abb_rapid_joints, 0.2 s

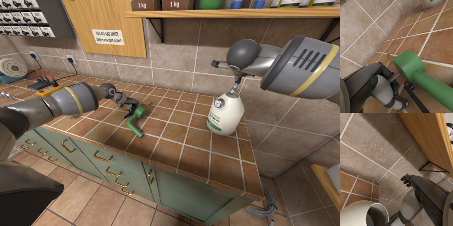R joints 111 26 -86 92 -142 97 -93, 733 -108 234, 29 -15 -95, 83 -44 33, 81, tips 12 -29 91, 18 108 91, 3 109 93, -10 106 91, -26 99 76. L joints 77 67 -70 83 88 -46 -14, 657 389 15, 0 0 -100, -91 42 0, 4, tips 12 -7 104, 13 -20 79, 4 -27 65, -7 -23 60, -15 -23 69. Torso joints 211. Camera 226 27 442, 73 24 -64, 32 -95 0
T_ROB_R: MoveAbsJ [111.0,26.4,-86.1,91.9,-141.9,96.6,-92.6], vmax, fine, tool0;
T_ROB_R: g_MoveTo 80.6;
T_ROB_R: Set_thumb [12.0,-29.4,91.1];
T_ROB_R: Set_index [17.9,108.3,91.2];
T_ROB_R: Set_middle [3.0,108.7,92.7];
T_ROB_R: Set_ring [-10.1,106.1,91.4];
T_ROB_R: Set_little [-25.6,98.9,76.4];
T_ROB_L: MoveAbsJ [76.8,67.1,-69.5,83.2,88.3,-45.5,-14.0], vmax, fine, tool0;
T_ROB_L: g_MoveTo 4.5;
T_ROB_L: Set_thumb [12.4,-6.8,104.5];
T_ROB_L: Set_index [12.8,-20.4,79.4];
T_ROB_L: Set_middle [3.7,-27.2,64.7];
T_ROB_L: Set_ring [-6.7,-22.5,59.7];
T_ROB_L: Set_little [-14.7,-22.7,69.1];
Set_torso [211.3];

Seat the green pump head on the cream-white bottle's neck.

T_ROB_R: Set_thumb [12.1,-30.6,89.8];
T_ROB_R: Set_index [17.8,109.7,90.0];
T_ROB_R: Set_middle [3.8,110.7,90.5];
T_ROB_R: Set_ring [-10.5,110.6,87.8];
T_ROB_R: Set_little [-25.6,105.9,69.4];
T_ROB_L: MoveAbsJ [76.8,67.2,-69.5,83.3,88.3,-45.6,-14.0], vmax, fine, tool0;
T_ROB_L: g_MoveTo 4.0;
T_ROB_L: Set_thumb [13.0,-6.6,103.9];
T_ROB_L: Set_index [11.9,-20.0,79.2];
T_ROB_L: Set_middle [4.0,-27.8,62.3];
T_ROB_L: Set_ring [-7.7,-24.5,55.7];
T_ROB_L: Set_little [-12.7,-22.6,65.1];
